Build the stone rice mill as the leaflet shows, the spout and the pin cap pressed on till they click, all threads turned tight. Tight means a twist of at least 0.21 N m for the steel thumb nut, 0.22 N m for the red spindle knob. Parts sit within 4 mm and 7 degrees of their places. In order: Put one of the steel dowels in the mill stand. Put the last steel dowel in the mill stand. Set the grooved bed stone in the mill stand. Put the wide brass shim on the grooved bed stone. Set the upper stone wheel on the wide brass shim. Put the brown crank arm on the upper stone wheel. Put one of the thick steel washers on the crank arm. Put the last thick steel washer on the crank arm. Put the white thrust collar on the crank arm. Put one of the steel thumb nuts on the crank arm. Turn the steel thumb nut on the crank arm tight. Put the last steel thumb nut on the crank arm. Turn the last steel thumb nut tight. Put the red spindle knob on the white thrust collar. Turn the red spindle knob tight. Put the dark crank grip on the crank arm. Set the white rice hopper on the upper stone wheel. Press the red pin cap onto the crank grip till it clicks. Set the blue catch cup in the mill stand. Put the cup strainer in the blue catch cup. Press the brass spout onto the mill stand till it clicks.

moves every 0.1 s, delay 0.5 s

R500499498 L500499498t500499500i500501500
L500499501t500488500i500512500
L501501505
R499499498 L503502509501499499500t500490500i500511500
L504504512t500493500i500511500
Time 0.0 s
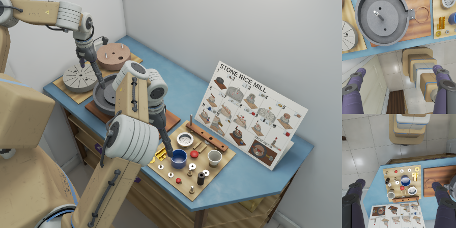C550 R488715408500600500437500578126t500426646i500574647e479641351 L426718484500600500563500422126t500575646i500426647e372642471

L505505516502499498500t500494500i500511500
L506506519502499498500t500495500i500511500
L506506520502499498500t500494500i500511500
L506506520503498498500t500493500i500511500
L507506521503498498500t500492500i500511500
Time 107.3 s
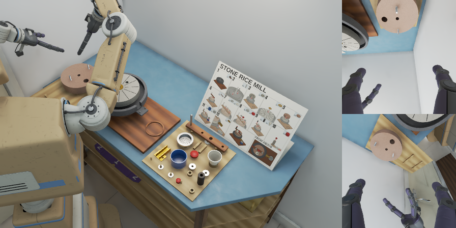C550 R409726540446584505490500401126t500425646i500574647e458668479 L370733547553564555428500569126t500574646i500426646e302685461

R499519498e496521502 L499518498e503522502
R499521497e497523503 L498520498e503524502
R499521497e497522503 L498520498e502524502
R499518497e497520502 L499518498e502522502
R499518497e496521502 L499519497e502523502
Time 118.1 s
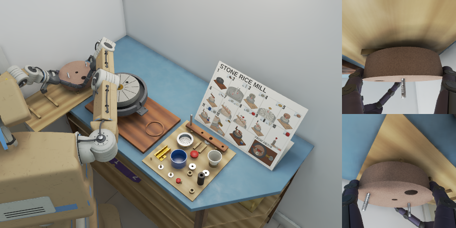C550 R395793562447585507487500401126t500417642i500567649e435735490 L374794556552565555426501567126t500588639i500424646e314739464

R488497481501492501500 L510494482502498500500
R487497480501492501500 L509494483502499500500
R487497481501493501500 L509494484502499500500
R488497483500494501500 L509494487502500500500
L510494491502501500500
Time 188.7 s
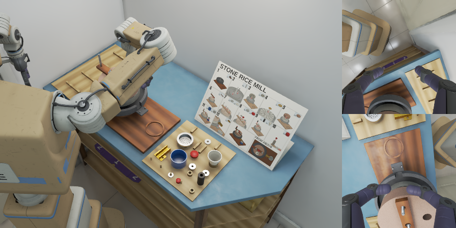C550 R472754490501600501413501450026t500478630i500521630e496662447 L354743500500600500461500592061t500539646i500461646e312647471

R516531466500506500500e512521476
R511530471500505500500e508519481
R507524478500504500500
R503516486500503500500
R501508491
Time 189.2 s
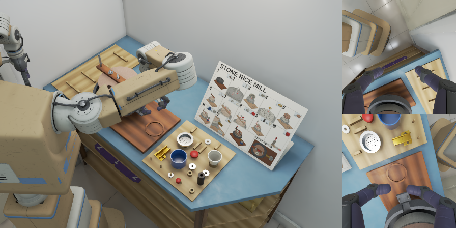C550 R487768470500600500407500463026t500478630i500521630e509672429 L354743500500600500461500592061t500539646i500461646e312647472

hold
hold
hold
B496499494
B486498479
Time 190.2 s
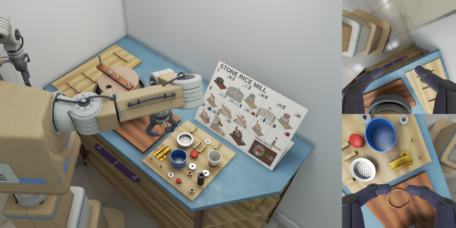C550 R492780455500600499404500471026t500478630i500521630e513678416 L357744499500600500464500593061t500539646i500461646e315647471

hold
hold
hold
hold
hold
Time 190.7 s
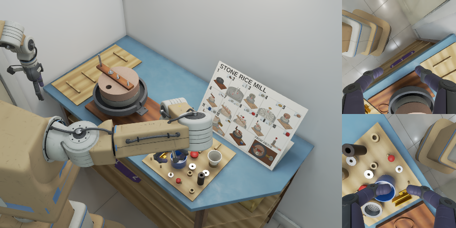C550 R501780423500600500401500485026t500478630i500521630e515678384 L372743485500600501477499597061t500539646i500461646e326647465

hold
hold
hold
hold
hold
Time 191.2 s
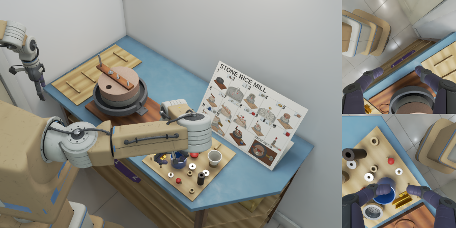C550 R500780424500600500401500484026t500478630i500521630e515678384 L372743486500600501477499597061t500539646i500461646e326647465

R499509500500504500500
R498521501500508500500e498511509
R498527501501511500500e497516510
R498526501501511500500
R499521500501508499500
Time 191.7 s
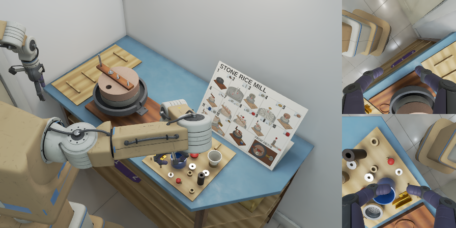C550 R500780425500600500401500484026t500478630i500521630e515678384 L372743487500600500477500597061t500539646i500461646e326647465

R499516500
R499507499500501500500
R499501499
hold
hold
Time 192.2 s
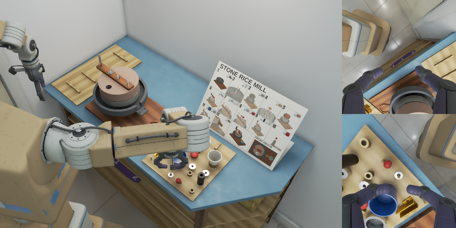C550 R500793426500600500400500501026t500478630i500521630e513684389 L372743487500600500477499597061t500539646i500461646e326647465

R499506500
R499514500
R499517500
R499515500
R499512499
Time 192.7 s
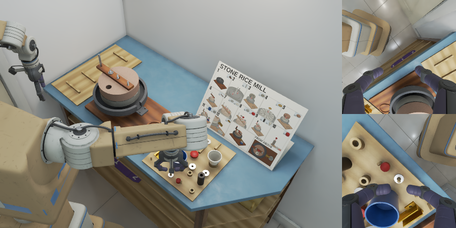C550 R500796426500600500400500501026t500478630i500521630e513685390 L372743486500600500477500597061t500539646i500461646e326647465

R499509499
R499505499
hold
hold
hold
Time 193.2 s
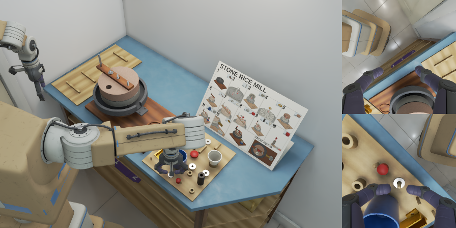C550 R500804426500600500400500501026t500478630i500521630e511690394 L372743487500600500477500597061t500539646i500461646e326647465

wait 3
R498499499t500506500i500495500
hold
R499500499
Rt500499500i500499500
R499499499t500500499i500496498
Rt500501499i500495498
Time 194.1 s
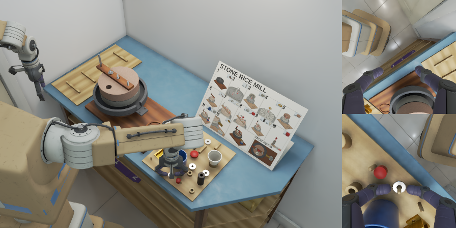C550 R500806426500600500400500501024t500480630i500520630e511691394 L372743486500600500477500597061t500539646i500461646e326647465

Rt500503499
hold
hold
R499498499
hold
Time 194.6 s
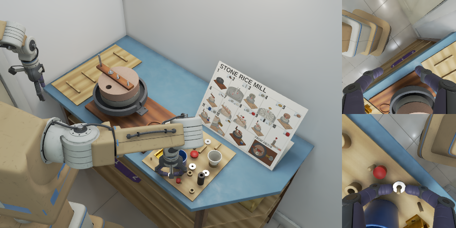C550 R500806426500600500400500501019t500482629i500517630e511691394 L372743487500600500477500597061t500539646i500461646e326647465

R499498500
R499498500
R499497499
R499497499
R499495499
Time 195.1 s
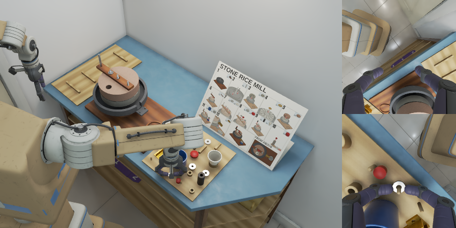C550 R500806426500600500400500501018t500482629i500517630e511691394 L372743486500600500477500597061t500539646i500461646e326647465

R499491500t500503499i500496499
R499484499
R498476500
R495465504501497500500i500495498
R490455510501495500500
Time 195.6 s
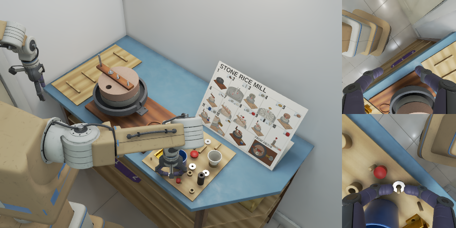C550 R500805426500600500400500501017t500483629i500516630e511691394 L372743487500600500477500597061t500539646i500461646e326647465

R483456520500493499500
R478459530500492499500
R475463536500491500500
R475466538499492500500e487485537
R476468539499493500500e483483540
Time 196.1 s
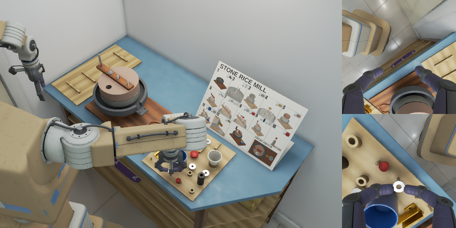C550 R499793427500600501400500499016t500483630i500516630e513684389 L372743486500600500477500597061t500539646i500461646e326647465

R477467540499493500500
R478466540499492500500
R479466540499493500500e475479536
R480464540500493500500e470472535
R482463537500494500500e468470531
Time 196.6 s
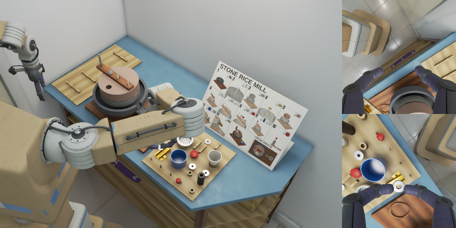C550 R488773445501600501401501485016t500483630i500516630e508676405 L372743487500600500477500597061t500539646i500461646e326647465

R485465533500495500500e470474525
R487469528500496500500
R491477520500497500500
R493484513
hold
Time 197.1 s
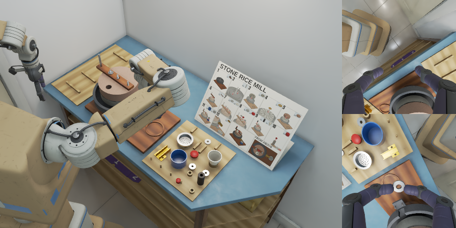C550 R476754468500600500404500471016t500483630i500516630e495663422 L372743487500600500477500597061t500539646i500461646e326647465

R498497500
hold
hold
hold
B501500501
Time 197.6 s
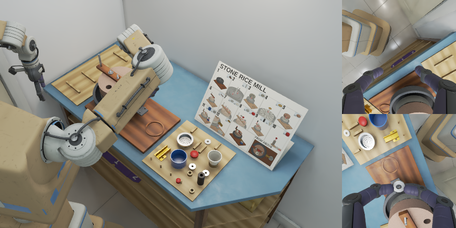C550 R472744478500600500406500467016t500483630i500516630e486657428 L372743487500600500477500597061t500539646i500461646e326647465

B506501508
B514502521
B523504535
B529505544
B530505545
B525505538
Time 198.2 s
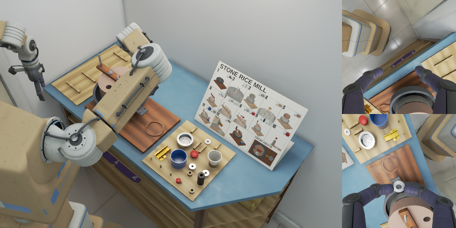C550 R471744480500600500406500465016t500483630i500516630e486657430 L370743487500600501475499597061t500539646i500461646e326647465

B517503526
hold
hold
hold
hold
